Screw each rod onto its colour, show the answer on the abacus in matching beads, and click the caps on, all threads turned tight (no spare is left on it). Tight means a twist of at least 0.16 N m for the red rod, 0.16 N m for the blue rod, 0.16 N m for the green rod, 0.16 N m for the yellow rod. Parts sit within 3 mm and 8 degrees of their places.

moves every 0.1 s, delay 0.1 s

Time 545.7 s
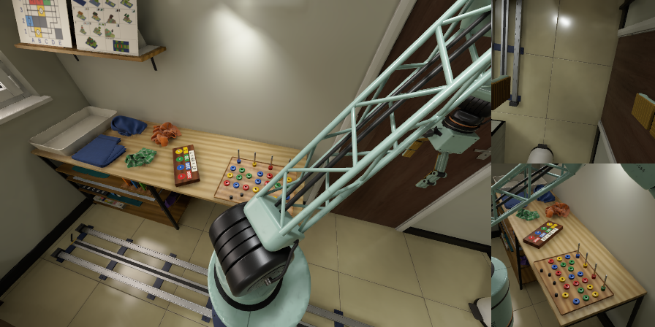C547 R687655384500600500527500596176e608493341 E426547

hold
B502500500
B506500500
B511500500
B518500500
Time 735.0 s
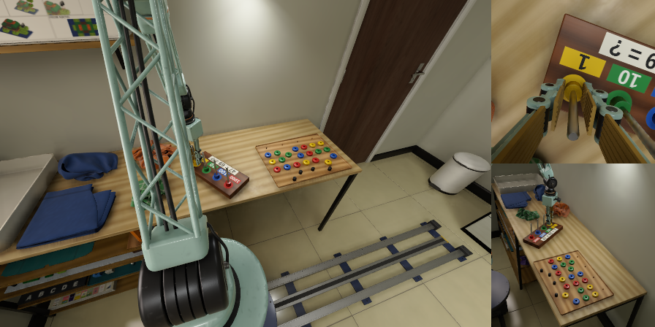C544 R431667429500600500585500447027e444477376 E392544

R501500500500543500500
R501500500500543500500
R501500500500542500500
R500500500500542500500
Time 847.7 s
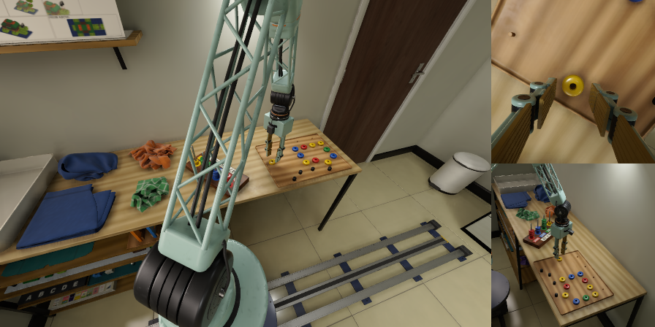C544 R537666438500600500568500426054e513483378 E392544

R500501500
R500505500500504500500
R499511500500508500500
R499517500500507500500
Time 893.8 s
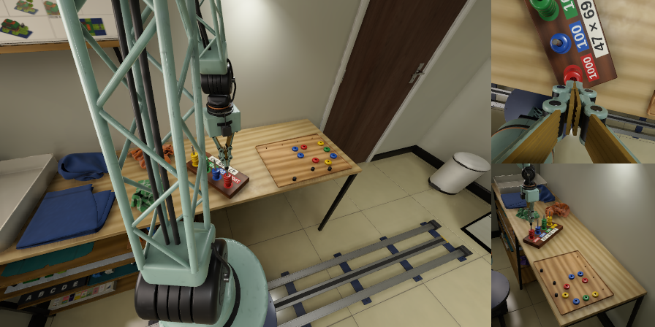C544 R477634392500600500592500539000e474449330 E392544

R500512500
R500513500
R500514500
hold
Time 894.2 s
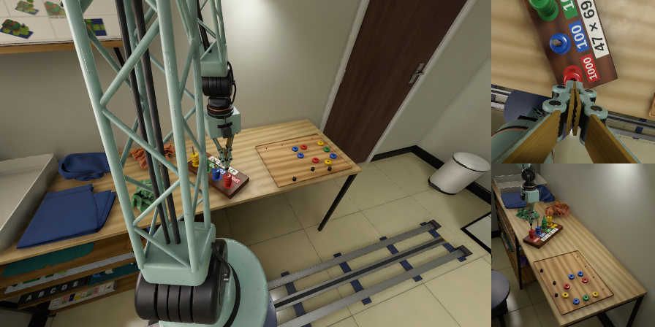C544 R477636392500600501592500539000e474450332 E392544

hold
R500507499
R500500500499500500528
R502488500499501500500
R506477501500501500500
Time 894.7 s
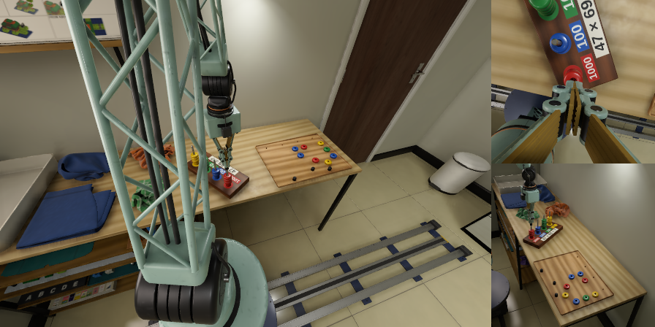C544 R477635392500600500592500538000e474450331 E392544

R521475503
R537486507500501500500
R552498509
R559505510500502499500
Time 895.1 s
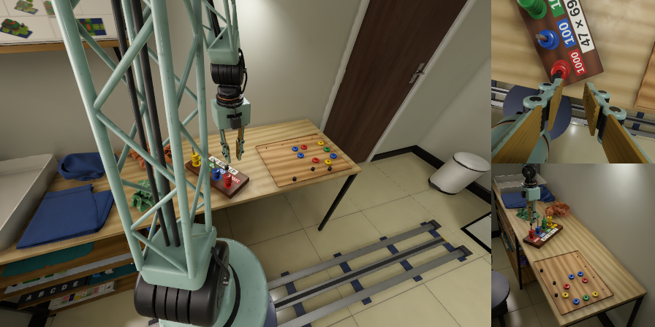C544 R488627394499600500593501537034e477447324 E392544

R562511511
R562515511500502498500
R562519511
R561521510500501497500
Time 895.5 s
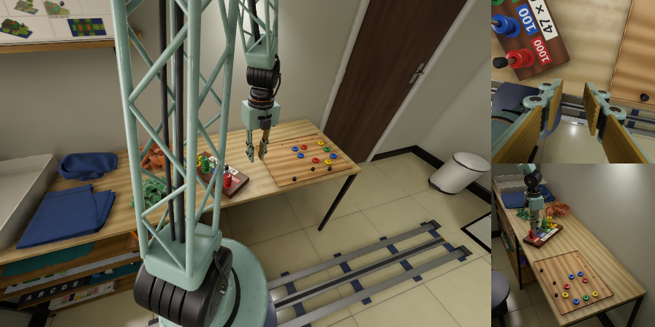C544 R513632398497600500594502535034e490451332 E392544

R560523510500501497500
R558526510500502497500
R557530510
R555532509
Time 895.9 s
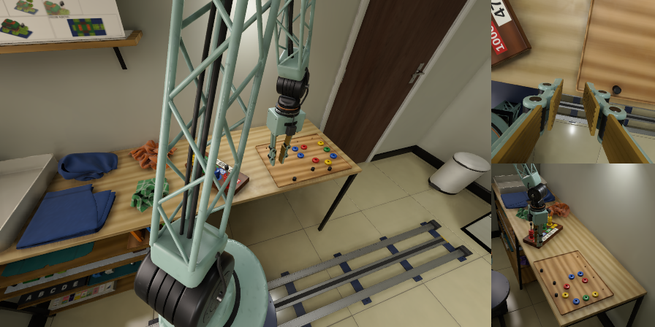C544 R538642403497600500594503533034e506459343 E392544

R550535508501501497500
R544536507501502497500
R534535506
R524531504501501497500
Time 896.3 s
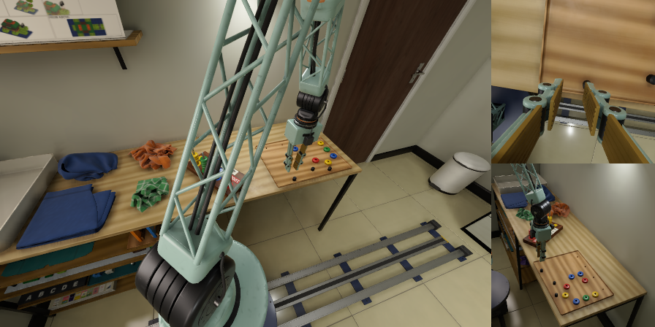C544 R557657406497600499595503531034e523470354 E392544

R513523502
R506514501
R502506500
R501502500500501498500
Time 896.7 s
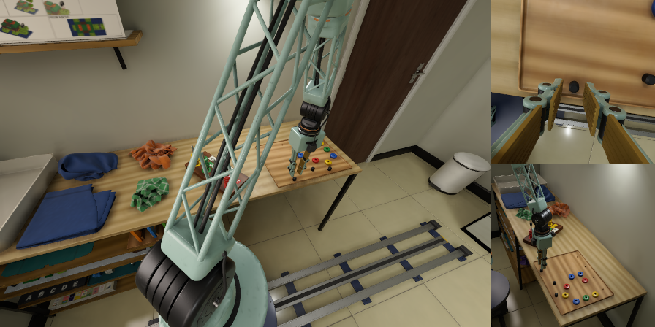C544 R562665407499600500595501531034e531477360 E392544

hold
R500500500
R500501500
R500506500
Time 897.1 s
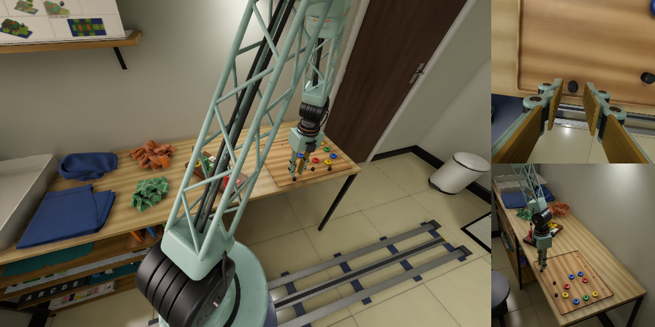C544 R563665407500600500595500530034e530477361 E392544

R500512500
R500518501
R500520501
R500517500
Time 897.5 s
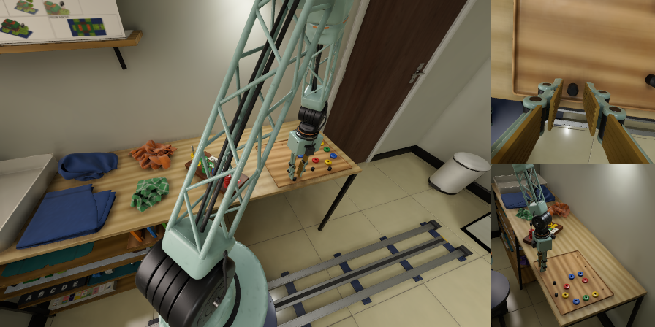C544 R563671407500600500595500530034e532480364 E392544

R500510500
R500504500
R500502500
hold
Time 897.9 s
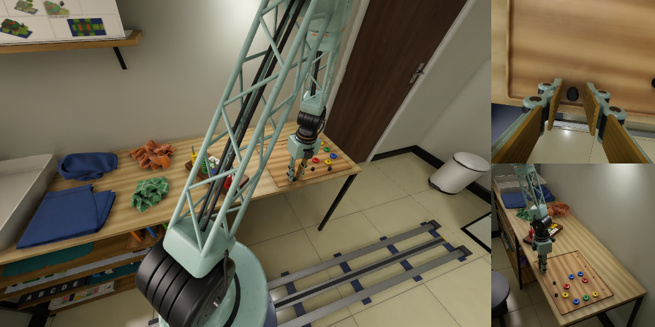C544 R562675407500600500595500530034e534483366 E392544

R500500500500500500466
hold
hold
hold
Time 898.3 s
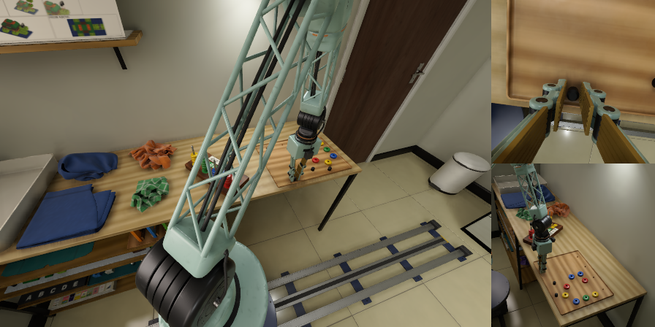C544 R563675407500600500595500530018e534483367 E392544

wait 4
R500494500
R499486500
R493475499
R484469500
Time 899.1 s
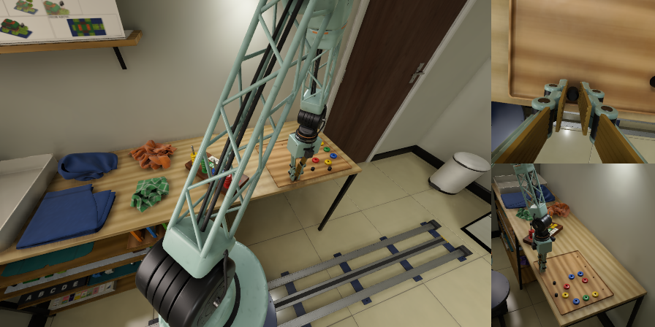C544 R562672407500600500595500530018e533482365 E392544

R468465500
R454466500
R445469499
R442472499
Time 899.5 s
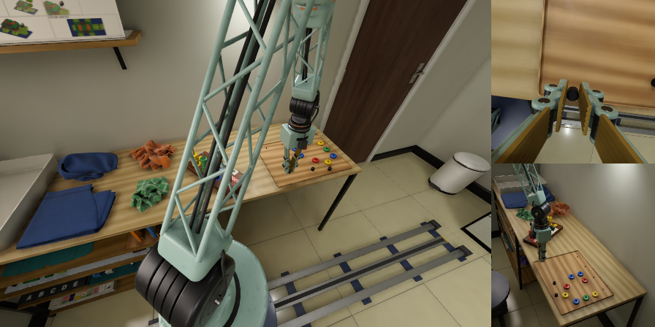C544 R550659407501600501596499530018e520471358 E392544

R441475499
R440477499
R439479499
R438480499
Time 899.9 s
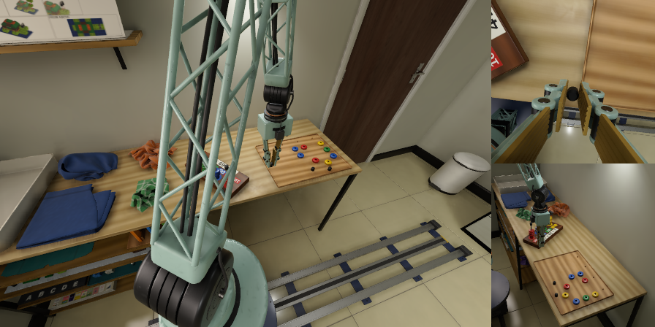C544 R526647407503600500595497530018e501461350 E392544

R437481498
R437482498
R437484499
R437486499
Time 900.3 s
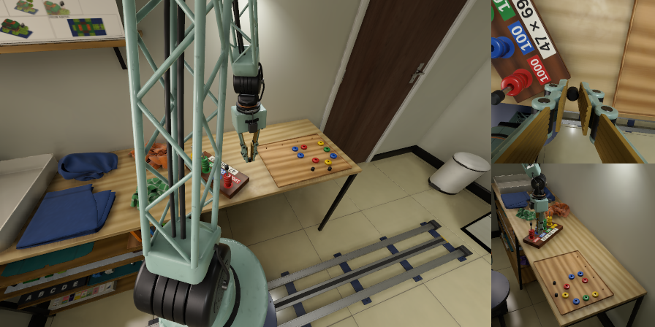C544 R500639406503600500595497530018e485455343 E392544

R438488499
R442490499
R450495499
R460499500
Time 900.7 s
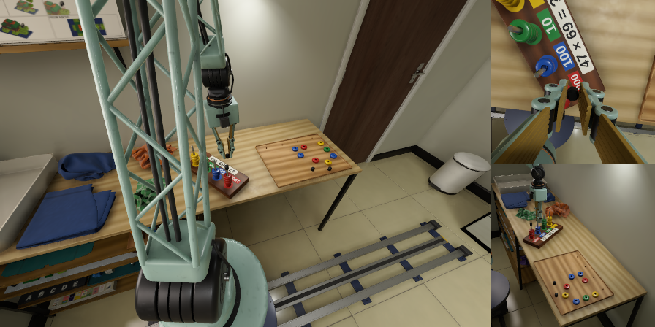C544 R474633406503600500595497530018e471452338 E392544

R473503500
R484504500
R494504500
hold
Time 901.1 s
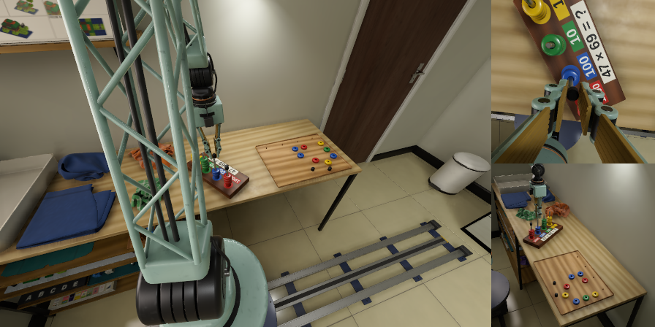C544 R462634405501600500595499530018e466452338 E392544

hold
hold
R500504500
R499508500
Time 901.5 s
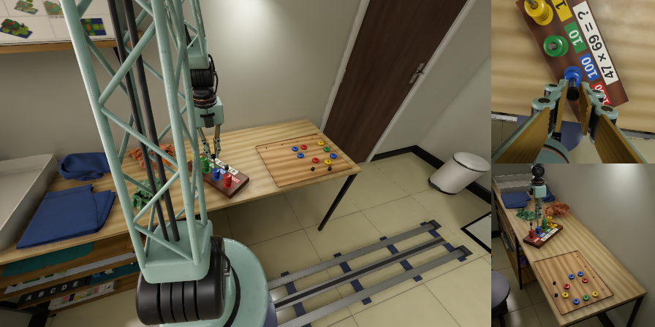C544 R462634405500600500595500530018e466452338 E392544

R499512501
R500513500
R500511500
R500507500
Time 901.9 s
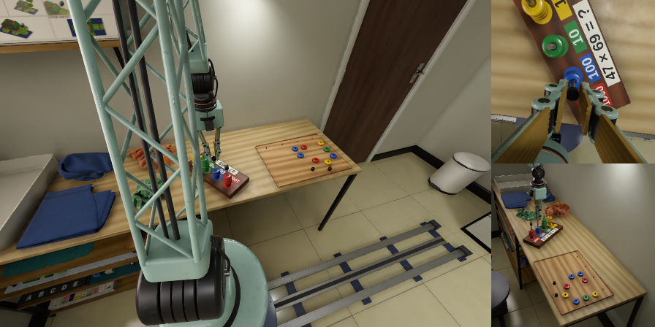C544 R461638405500600499595500530018e466454343 E392544

R500505500
hold
hold
R500500500
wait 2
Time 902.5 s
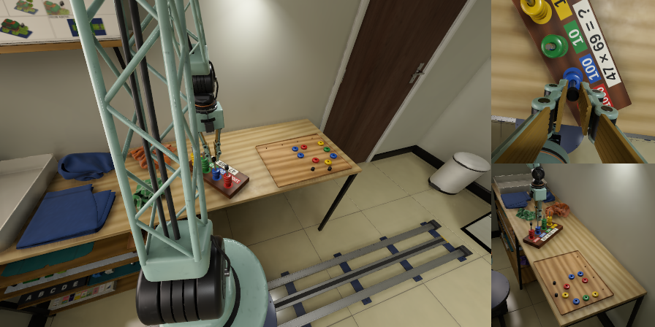C544 R461639405500600500595500530018e466455343 E392544

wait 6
R500500500500500500510
hold
hold
hold
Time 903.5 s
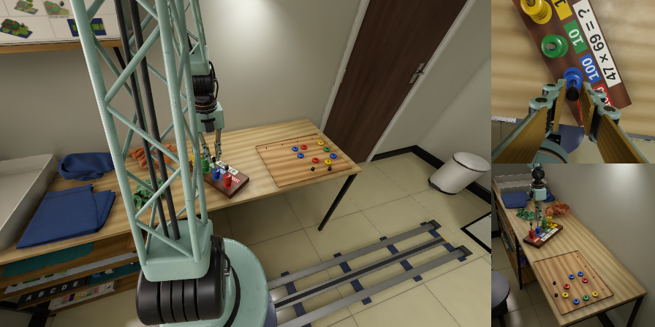C544 R461639405500600500595500530027e466455343 E392544

hold
R500497499
R501493498
R501488498
R501487498
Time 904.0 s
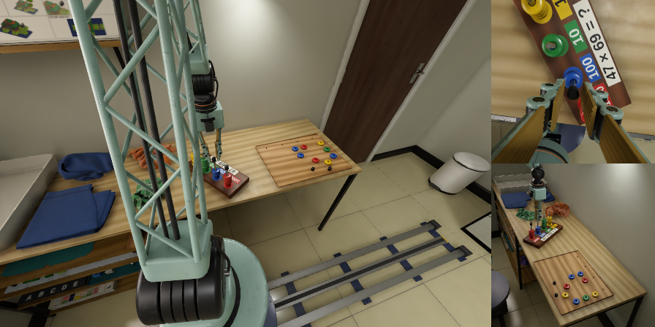C544 R462638405500600500595500530028e466454342 E392544

R500491499
R500497499
hold
R500500500500500500472
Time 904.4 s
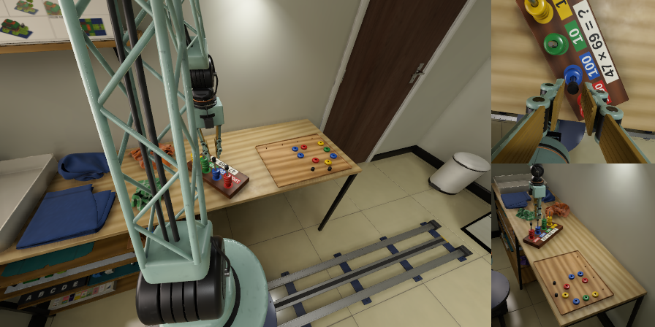C544 R462634404500600500595500530028e466452338 E392544

hold
hold
hold
hold
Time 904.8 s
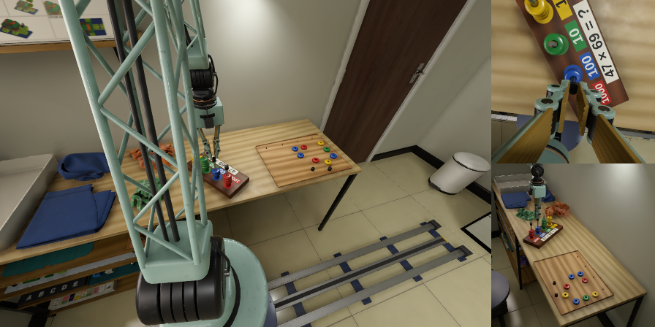C544 R462634404500600500595500530005e466452338 E392544

hold
hold
R500504500
R500509500
R500512500
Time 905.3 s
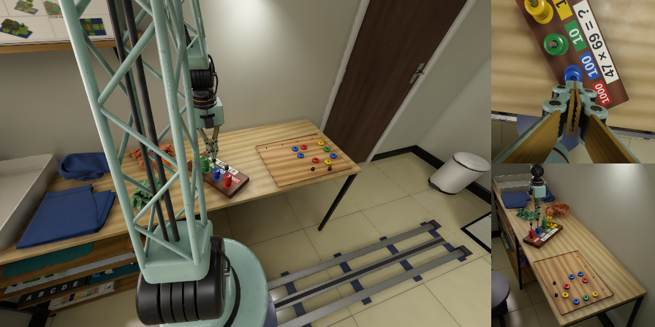C544 R462635405500600500595500530000e466452338 E392544

R500513500
R500514500
hold
hold
R500507500
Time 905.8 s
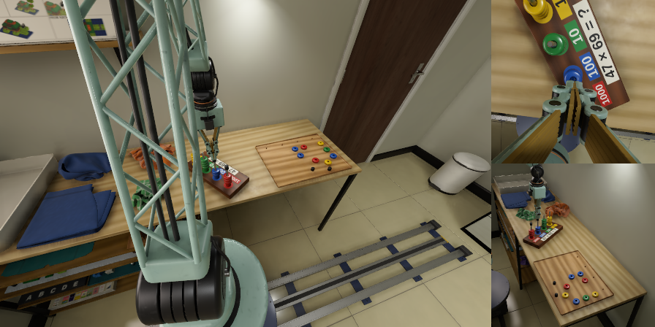C544 R462636405500600500595500530000e466453340 E392544

R500499500500500500528
R502485500
R508471501
R524468503
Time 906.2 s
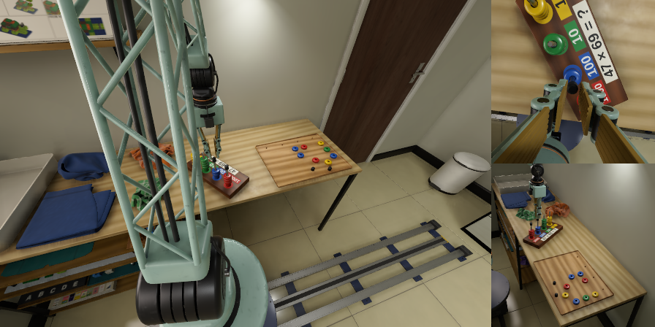C544 R462632405500600500595500530027e467452337 E392544

R542476506
R556488509
R562496509
R563503510
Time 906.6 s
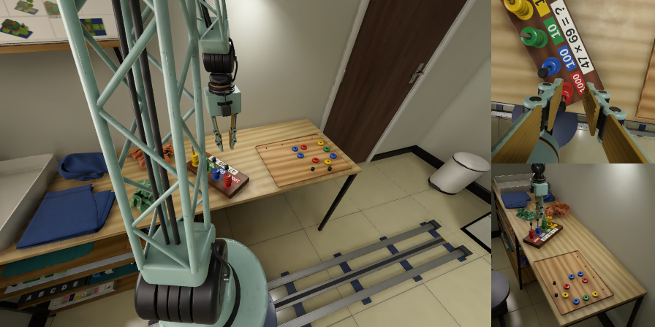C544 R481623407498600500595501530034e474449330 E392544

R564506509
R564510509
R564512509
R564514509
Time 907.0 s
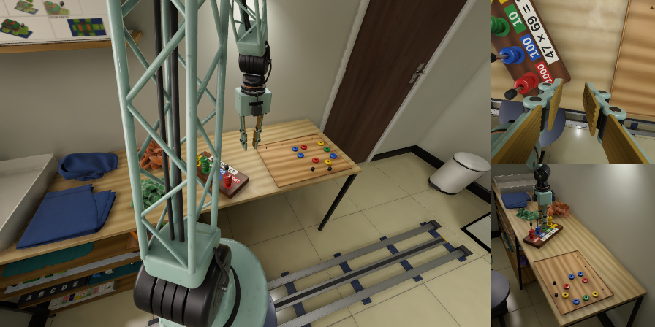C544 R507626411497600500595503530034e486452335 E392544

R563516509
R562518510
R562519509
R562520509
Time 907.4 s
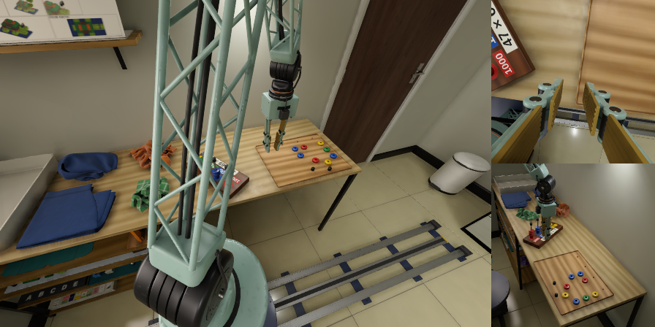C544 R533632415497600500595503530034e501458344 E392544

R561522509
R560523509
R560525509
R559528509
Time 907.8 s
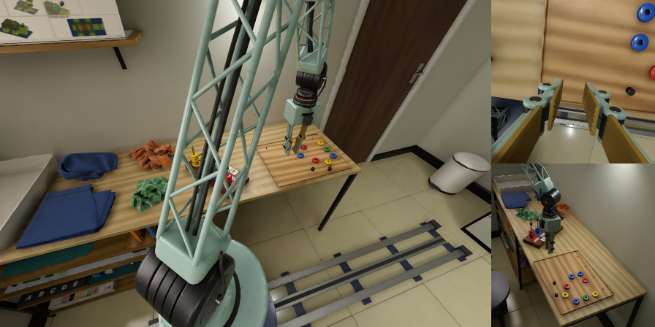C544 R558641419497600499595503530034e517467352 E392544

R558530508
R554532508
R549533507
R538532506
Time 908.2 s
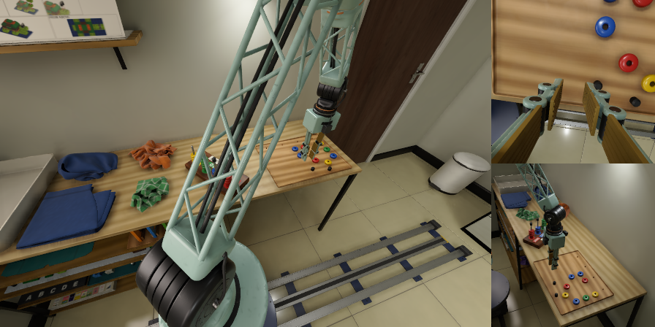C544 R581654423498600499595503530034e534479360 E392544

R528528504
R516521503
R509515501
R503507500
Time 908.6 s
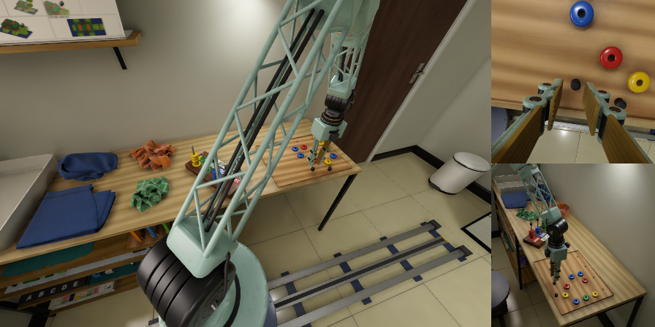C544 R591665424498600499595502530034e544489366 E392544

R501502500
hold
hold
R500506500
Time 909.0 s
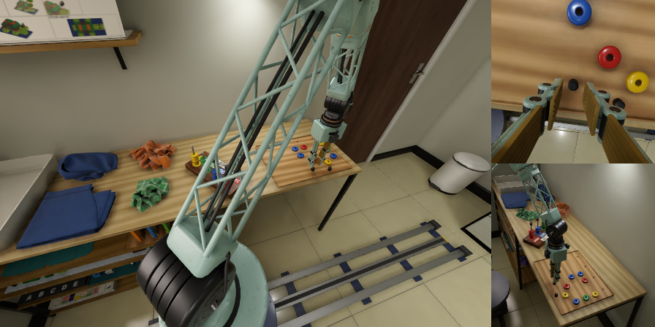C544 R592665424500600500595500530034e545489366 E392544

R500512500
R500519500
R500520500
R500517500
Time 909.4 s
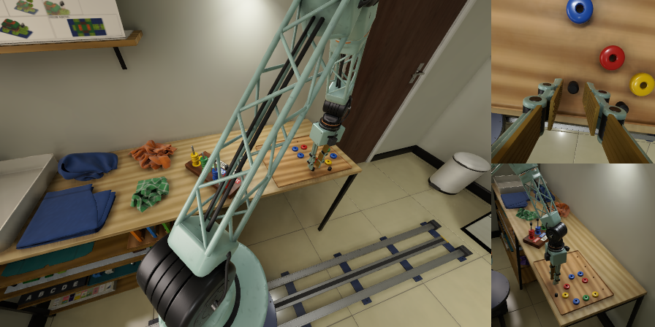C544 R592671424500600500595500530034e546492368 E392544

R500510500
R500504500
hold
hold
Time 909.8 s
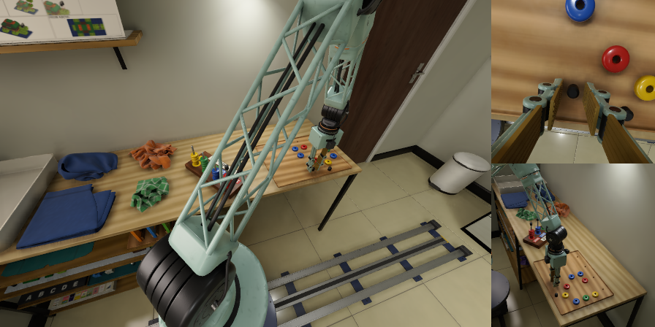C544 R592675424500600500595500530034e548495370 E392544

R500500500500500500466
hold
hold
hold
hold
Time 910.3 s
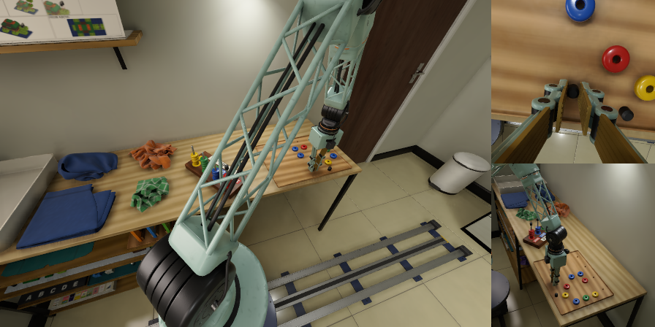C544 R592675424500600500595500530018e548495370 E392544

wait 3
R500494500
R499487500
R495479500
R488475499
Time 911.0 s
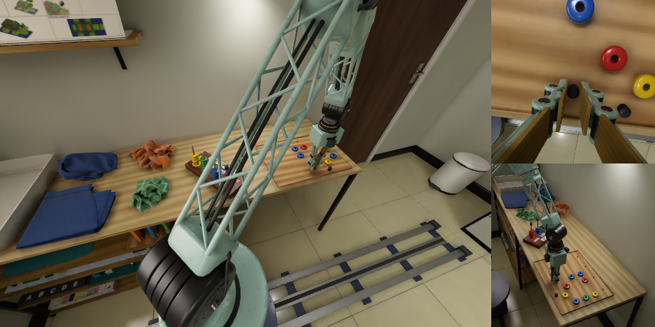C544 R591671424500600500595500530018e547493369 E392544

R473471498
R458470498
R447473498
R444475498
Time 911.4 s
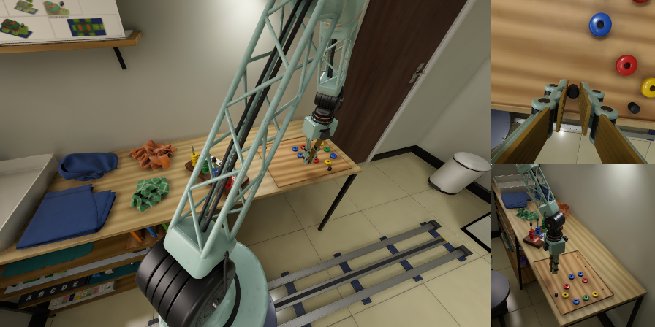C544 R578659423501600501596498530018e537483364 E392544

R443478498
R442479497
R441480497
R441481497
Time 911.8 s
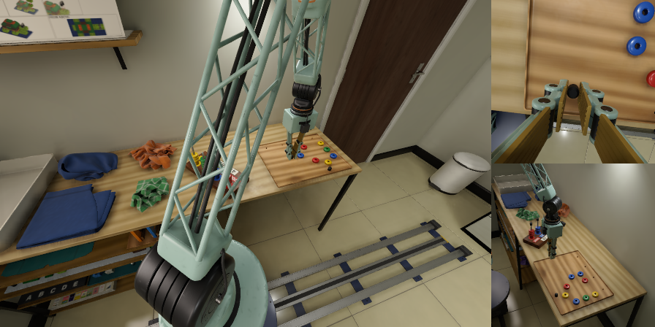C544 R554650422502600501595498530018e520472360 E392544

R441482497
R441484498
R440485497
R439485497
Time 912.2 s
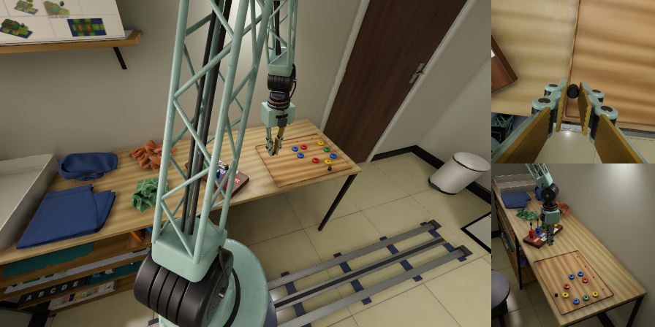C544 R530643421502600501595498530018e504464355 E392544

R439485497
R439486498
R439487498
R439489497
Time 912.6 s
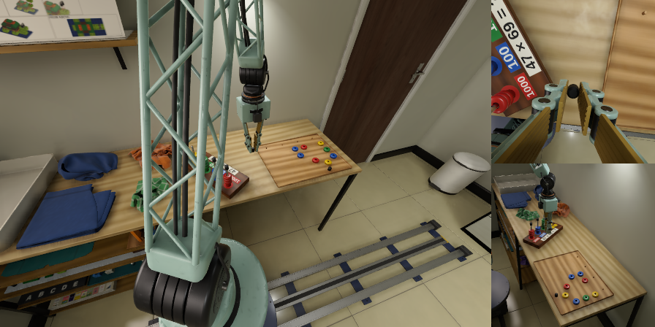C544 R504636420502600501595498530018e489459350 E392544

R439489497
R438491498
R438492498
R439494498
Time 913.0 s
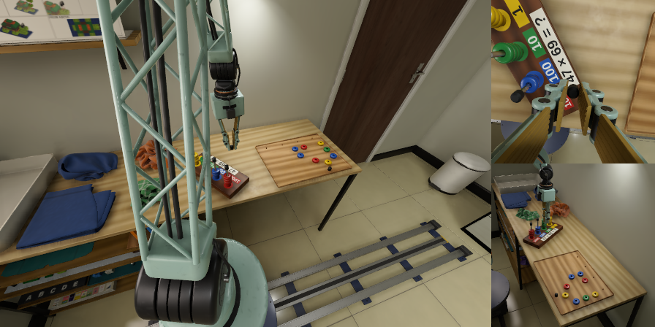C544 R479632419502600501595498530018e475455345 E392544

R441497497
R444500498
R453504498
R465507499
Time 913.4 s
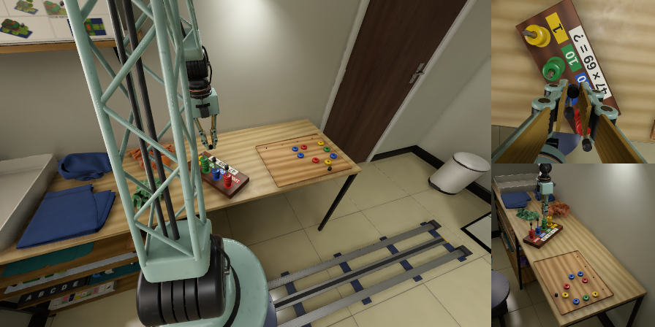C544 R455631417502600501595497530018e463455343 E392544

R478509500
R487508500
R494505501
hold
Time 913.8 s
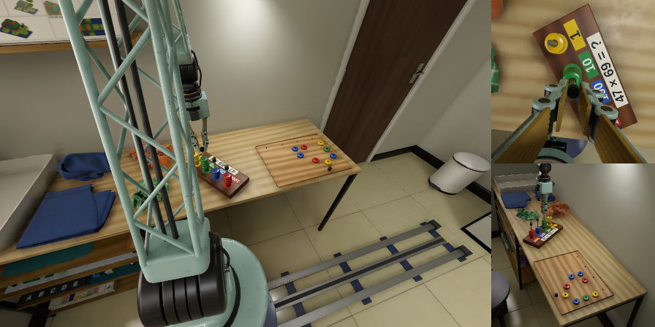C544 R446634417501600500595499530018e458456345 E392544

hold
hold
R501504500
R501508500
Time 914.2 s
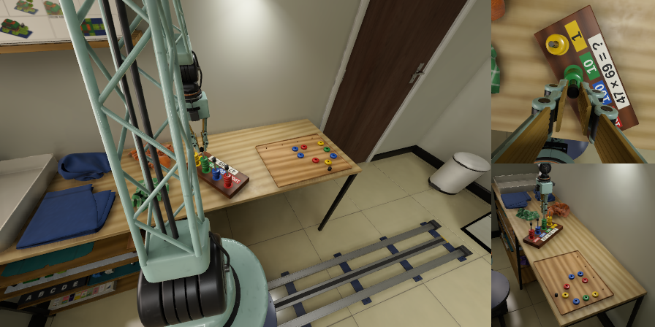C544 R446634417500600500595500530018e459456346 E392544

R500512500
R500513500
R500511500
R500507500
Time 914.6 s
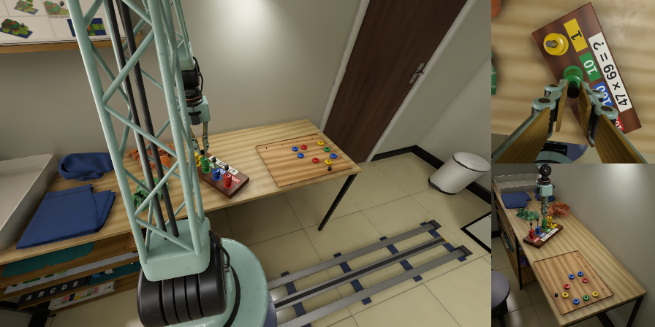C544 R446639417500600500595500530018e458458349 E392544

R500504500
hold
hold
R500502500
R500500500500500500516
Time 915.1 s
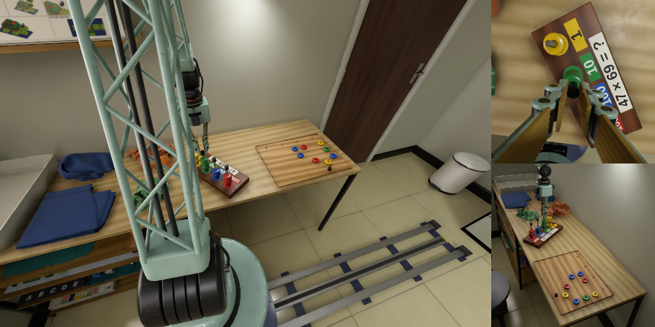C544 R446639417500600500595500530017e458458350 E392544

hold
hold
R500499500
hold
